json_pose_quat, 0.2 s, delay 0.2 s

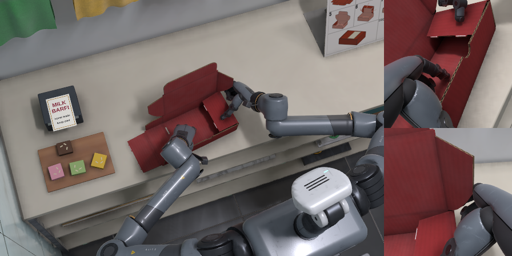R 550 -61 64, 12 65 -75, 95 -29 -10, 63, tips 19 -9 122, 28 97 126, 6 44 75, -13 40 67. L 468 99 17, -9 -2 -100, -82 58 6, 66, tips 18 8 122, 29 -104 124, 6 -44 75, -13 -40 67. Base. Camera -21 435 1779, 29 -20 -94, -42 -91 6
{"right": {"position": [0.550, -0.061, 0.064], "rotation": [0.243, -0.763, -0.542, -0.254], "gripper": 0.063, "thumb": [0.019, -0.009, 0.122], "index": [0.028, 0.097, 0.126], "middle": [0.006, 0.044, 0.075], "ring": [-0.013, 0.040, 0.067]}, "left": {"position": [0.468, 0.099, 0.017], "rotation": [0.045, 0.460, -0.887, -0.010], "gripper": 0.066, "thumb": [0.018, 0.008, 0.122], "index": [0.029, -0.104, 0.124], "middle": [0.006, -0.044, 0.075], "ring": [-0.013, -0.040, 0.067]}, "base": [0.000, 0.000, 0.000]}

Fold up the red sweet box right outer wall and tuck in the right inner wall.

{"right": {"position": [0.552, -0.056, 0.059], "rotation": [0.218, -0.763, -0.554, -0.252], "gripper": 0.059, "thumb": [0.017, -0.008, 0.122], "index": [0.027, 0.092, 0.126], "middle": [0.006, 0.044, 0.074]}, "left": {"position": [0.462, 0.105, -0.004], "rotation": [0.066, 0.460, -0.884, -0.051], "gripper": 0.051, "thumb": [0.017, 0.008, 0.122], "index": [0.027, -0.083, 0.128]}, "base": [0.000, 0.000, 0.001]}
